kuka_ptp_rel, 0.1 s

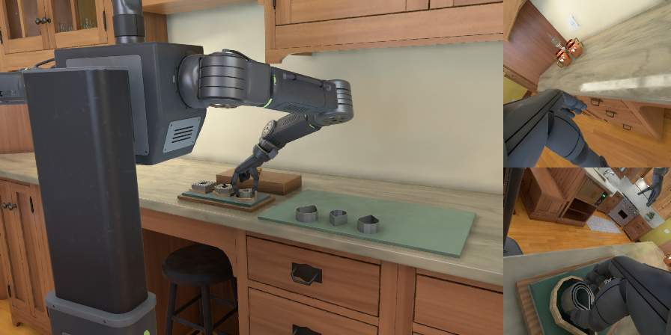R joints 78 35 -104 90 117 -51 -72, 453 -57 47, 1 1 -100, -36 93 0, 32, tips 13 18 104, 19 64 105, 6 61 105, -8 36 47, -18 36 42. L joints 90 130 -93 132 58 -64 55, 269 541 200, 0 0 -100, -71 -70 0, 81, tips 13 10 103, 18 -89 104, 3 -90 105, -11 -90 102, -24 -88 86. Torso joints 843. Base. Camera -660 -617 403, 88 42 -22, 43 -90 -3

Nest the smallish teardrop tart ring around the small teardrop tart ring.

R: PTP_REL {A1 -0.01, A2 -0.02, A3 0.01, A4 -0.06, A5 0.03, A6 -0.03, A7 -0.04}
R: GRIP(29.4)
R: SET_thumb({thumb_x -2.3, thumb_y -23.1, thumb_z 6.9})
R: SET_index({index_x 1.6, index_y 14.7, index_z 3.0})
R: SET_middle({middle_x 0.1, middle_y 10.2, middle_z 3.1})
L: PTP_REL {A1 0.00, A2 -0.05, A3 0.01, A4 -0.01, A5 -0.01, A6 -0.04, A7 0.03}
